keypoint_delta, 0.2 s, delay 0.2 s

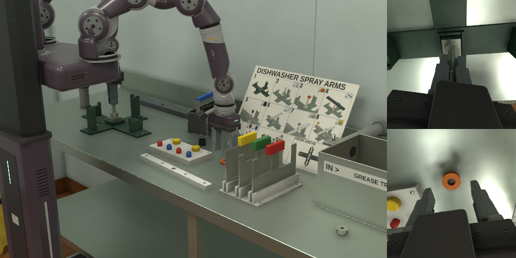R 87 663 1746, 0 100 0, 68 0 -73, 62. L -331 613 2174, 0 100 -1, 46 -1 -89, 13. Base. Camera 1494, -1 32 95, 100 2 0

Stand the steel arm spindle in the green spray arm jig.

R500500500 L500511500493501511506501487 B500500500
